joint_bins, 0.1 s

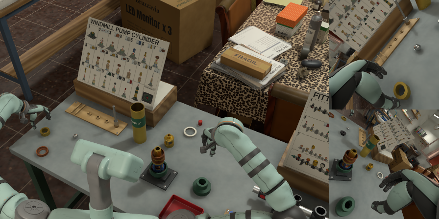R joints 110 117 -50 125 144 -94 52, 419 -302 240, 0 0 -100, 94 35 0, 33, tips 13 17 104, 20 62 106, 5 62 105. L joints 88 86 -61 74 131 -71 -6, 653 406 70, 0 0 -100, -85 53 0, 58, tips 12 -4 104, 20 -74 105, 5 -75 105. Torso joints 101. Base. Camera -414 -245 1214, 72 8 -69, 10 -100 -1

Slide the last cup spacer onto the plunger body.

128 128 128 128 128 128 128 105 128 128 128 128 128 128 128 128 128 128 128 128 128 128 128 128 185 128 128 128 128 128 128 128 128 128 128 128 128 128
